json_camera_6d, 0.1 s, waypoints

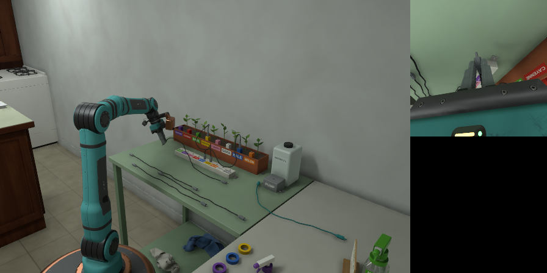R -242 27 1898, 34 90 27, 23 -36 90, 12. Base. Camera 816, 1 -93 -37
{"arm": {"position": [-0.242, 0.027, 1.898], "rotation": [-0.910, 0.248, 0.331, 0.230, -0.362, 0.903], "gripper": 0.012}, "base": [0.000, 0.000, 0.000]}

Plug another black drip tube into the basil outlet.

{"arm": {"position": [-0.209, 0.026, 1.892], "rotation": [-0.730, 0.623, 0.281, 0.041, -0.370, 0.928], "gripper": 0.000}, "base": [0.001, 0.000, 0.000]}
